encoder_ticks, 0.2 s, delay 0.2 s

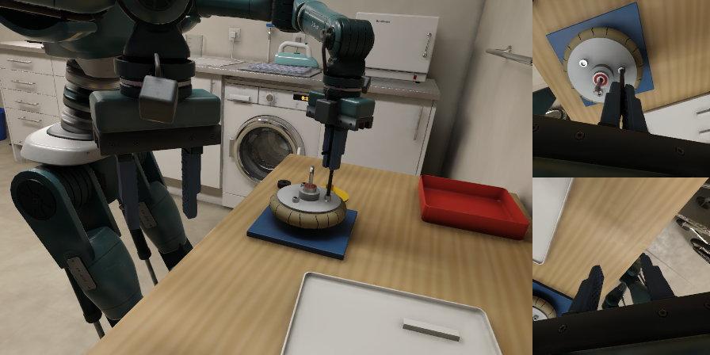R joints 72 96 -78 125 -92 84 -100, 307 -410 183, 0 0 -100, -77 -64 0, 49. L joints 88 -5 -99 63 -87 81 -62, 484 -86 145, -1 -1 -100, 76 -65 0, 5. Torso joints 439. Base. Camera 463 -737 371, -14 91 -38, 98 17 6
2862,3142,1166,3474,1003,3008,911,49,3047,1994,920,2770,1054,2966,1340,5,439,0,0,2048

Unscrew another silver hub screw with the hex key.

2862,3142,1166,3474,1003,3008,911,49,3050,1991,916,2761,1059,2962,1950,0,438,0,0,2048
